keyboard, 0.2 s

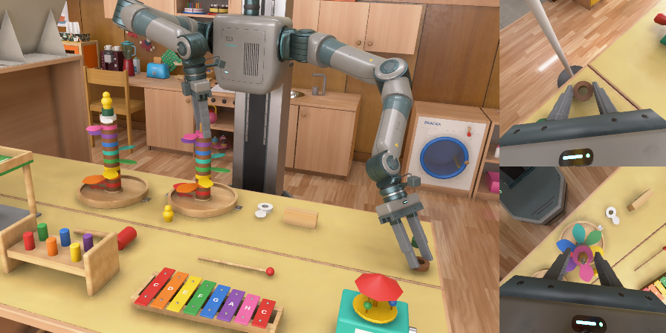R -126 394 1278, 13 99 5, 38 0 -93, 59. L 469 612 938, 36 79 -50, -81 0 -59, 49. Base. Camera 639, 2 37 93, 100 -4 0

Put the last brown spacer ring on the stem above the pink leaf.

R> a1 r1 L> a23 r32 w14 e4 x10
